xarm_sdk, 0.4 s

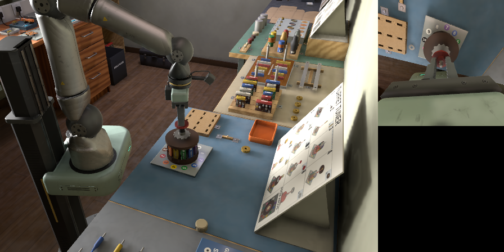R 363 -28 153, 0 0 -100, 3 -100 0, 21. Base. Camera 433 -862 703, -5 82 -57, 100 5 -1
arm.set_servo_cartesian([363.0, -27.7, 152.8, 180.0, -0.2, 1.7])
arm.set_gripper_position(160)
base.move(0.0, 0.0, 0.0)

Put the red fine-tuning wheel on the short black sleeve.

arm.set_servo_cartesian([363.1, -27.8, 142.7, 180.0, -0.2, 1.7])
arm.set_gripper_position(120)
base.move(0.1, 0.1, 0.0)
